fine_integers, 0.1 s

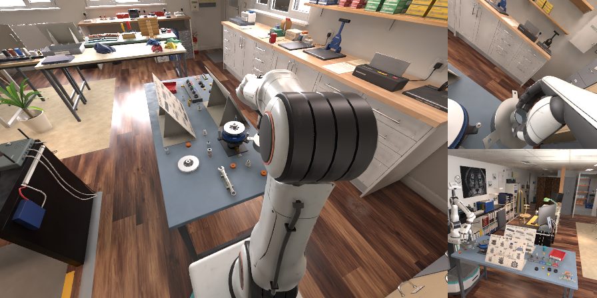R 510 -298 167, -1 -1 -100, 4 -100 0, 37, tips 21 35 177, 34 92 178, 8 94 177, -15 61 80, -31 60 72. Base. Head -22 45. Camera 16 125 689, 66 -27 -71, -37 -93 0
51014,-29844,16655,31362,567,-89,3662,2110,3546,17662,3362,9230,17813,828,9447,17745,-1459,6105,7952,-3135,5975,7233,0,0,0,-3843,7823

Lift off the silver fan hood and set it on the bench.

50548,-30183,11380,31367,324,-19,2177,2318,5998,17064,3190,7948,17503,804,8367,17362,-1492,6153,7919,-3076,5970,7241,2,6,4,-3843,7823
